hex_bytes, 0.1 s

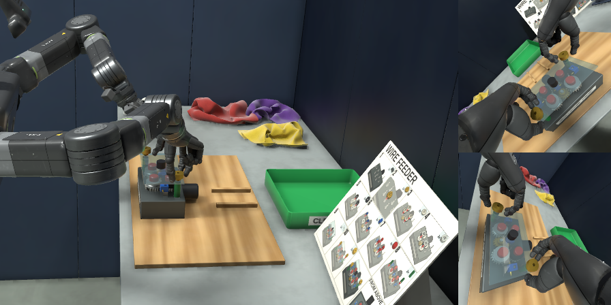R -77 636 1408, 0 100 -1, 47 1 88, 35, tips 15 22 124, 24 72 126, 7 71 126, -10 41 66, -21 39 59. L -174 637 1554, 0 100 -1, -100 0 3, 34, tips 14 -22 124, 23 -71 125, 7 -71 125, -10 -40 66, -21 -40 59. Base. Camera 762, 3 38 93, 100 -8 0

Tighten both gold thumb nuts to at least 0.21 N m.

8007FB7FD8088005FDA248008008008008008008008008008008008008008008007FF7FF7FB8037FE5CEA53800800800800800800800800800800800800800800800800800800
